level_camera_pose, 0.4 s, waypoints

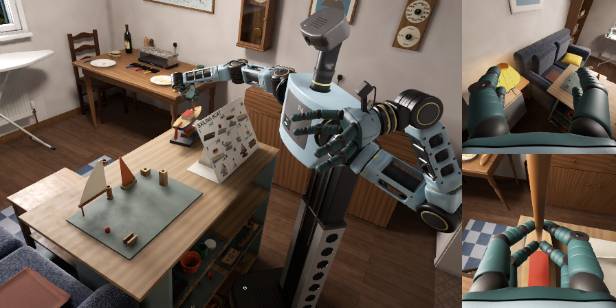R -152 703 1651, 26 65 72, 94 -1 -33, 8, tips 19 -11 131, 19 12 131, -19 7 129, -19 -8 129. L 181 307 549, -93 33 -14, -16 -2 99, 112, tips 19 66 131, 19 -66 131, -19 -66 131, -19 66 131. Base. Camera 924, 5 54 84, 100 -8 0
R462676663526565572594499467008t500500500i500500500m500500500r500500500 L545577387407533486484498599112t500500500i500500500m500500500r500500500 B500500500

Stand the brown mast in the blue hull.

R462678663525565572594500467000t500503499i500494498
